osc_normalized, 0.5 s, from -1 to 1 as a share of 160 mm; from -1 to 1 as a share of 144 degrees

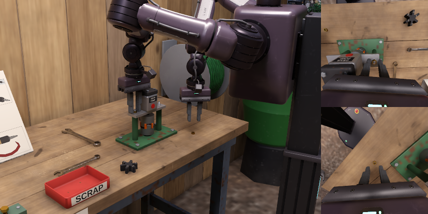R 307 -80 68, 0 0 -100, 83 56 0, 26. L 468 97 133, 0 0 -100, 39 92 0, 22. Base. Camera -168 1164 578, 42 -84 -33, -89 -45 1

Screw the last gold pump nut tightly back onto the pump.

[0.000, 0.000, 0.000, 0.000, 0.000, 0.000, 0.53, -0.002, 0.002, 0.001, 0.000, 0.000, -0.001, 1.00, 0.000, 0.000, 0.000]
